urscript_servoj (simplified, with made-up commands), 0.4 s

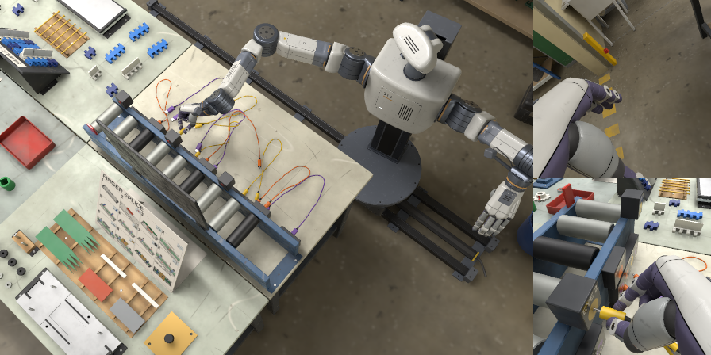R joints 116 75 -111 82 -131 76 -58, 595 -656 175, 58 -9 -81, -16 -99 0, 1, tips 16 35 124, 16 57 125, 7 45 63, -10 43 56, -22 42 51. L joints 129 66 -72 92 91 -110 26, 450 399 417, 0 0 -100, -100 0 0, 96, tips 15 12 123, 21 -106 124, 4 -106 125, -13 -107 122, -28 -104 102. Torso joints 575. Base. Camera 1171 133 1880, -31 -22 -93, -52 85 -3
right: servoj([2.0239, 1.3079, -1.9427, 1.4384, -2.2806, 1.3331, -1.0180])
right: rq_move(253)
right: set_thumb([0.016, 0.035, 0.124])
right: set_index([0.016, 0.057, 0.125])
right: set_middle([0.007, 0.045, 0.063])
right: set_ring([-0.010, 0.043, 0.056])
right: set_little([-0.022, 0.042, 0.051])
left: servoj([2.2436, 1.1516, -1.2521, 1.5994, 1.5925, -1.9147, 0.4545])
left: rq_move(0)
left: set_thumb([0.015, 0.012, 0.123])
left: set_index([0.021, -0.106, 0.124])
left: set_middle([0.004, -0.106, 0.125])
left: set_ring([-0.013, -0.107, 0.122])
left: set_little([-0.028, -0.104, 0.102])
set_torso([0.575])
set_base([0.000, 0.000, 0.0000])

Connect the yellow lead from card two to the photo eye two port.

right: servoj([2.0122, 1.2789, -1.9439, 1.4156, -2.2814, 1.3525, -0.9824])
right: rq_move(255)
right: set_thumb([0.021, 0.071, 0.106])
right: set_index([0.024, 0.021, 0.104])
right: set_middle([0.007, 0.044, 0.063])
right: set_ring([-0.010, 0.044, 0.055])
right: set_little([-0.021, 0.041, 0.052])
left: servoj([2.2421, 1.1501, -1.2531, 1.5974, 1.5915, -1.9132, 0.4538])
set_base([0.000, 0.000, 0.0002])
